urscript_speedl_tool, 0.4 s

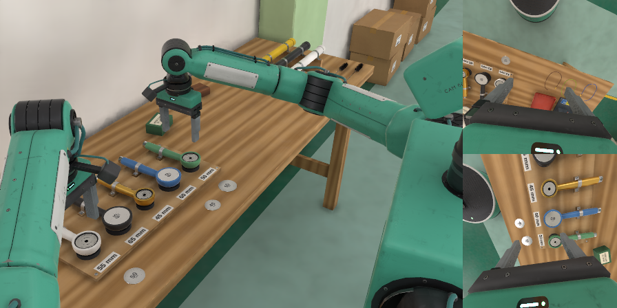R -120 670 1079, 1 100 0, -85 1 53, 85. L -255 563 583, 0 100 0, -40 0 -92, 110. Camera 1681, 1 56 83, 100 -2 0

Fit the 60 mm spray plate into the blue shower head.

halt
